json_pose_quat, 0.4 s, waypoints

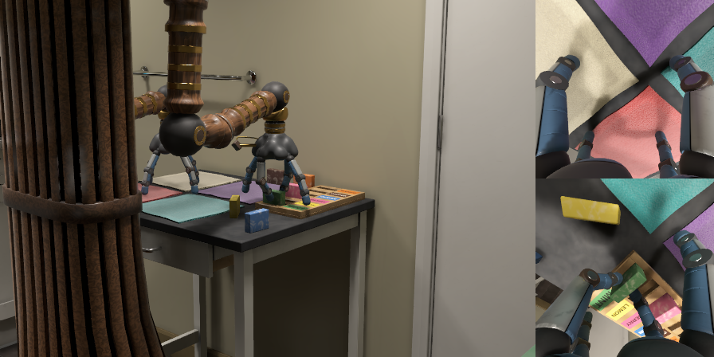R 443 -177 870, 0 0 -100, 100 -2 0, 20, tips 0 -19 178, 116 0 177, 0 21 179, -116 0 177. L 428 253 843, 0 0 -100, 0 -100 0, 195, tips 0 110 179, 110 0 179, 0 -110 179, -110 0 179. Base. Camera -1085 -1470 1327, 74 64 -20, 65 -76 0
{"right": {"position": [0.443, -0.177, 0.870], "rotation": [0.000, -0.714, -0.700, -0.002], "gripper": 0.020, "thumb": [0.000, -0.019, 0.178], "index": [0.116, 0.000, 0.177], "middle": [0.000, 0.021, 0.179], "ring": [-0.116, 0.000, 0.177]}, "left": {"position": [0.428, 0.253, 0.843], "rotation": [0.001, 1.000, 0.000, -0.001], "gripper": 0.195, "thumb": [0.000, 0.110, 0.179], "index": [0.110, 0.000, 0.179], "middle": [0.000, -0.110, 0.179], "ring": [-0.110, 0.000, 0.179]}, "base": [0.000, 0.000, 0.000]}

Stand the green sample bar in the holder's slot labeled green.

{"right": {"rotation": [0.001, -0.717, -0.697, -0.002], "gripper": 0.032, "thumb": [0.000, -0.025, 0.178], "index": [0.133, 0.000, 0.168], "middle": [0.000, 0.027, 0.179], "ring": [-0.133, 0.000, 0.168]}, "left": {"position": [0.428, 0.253, 0.842]}}
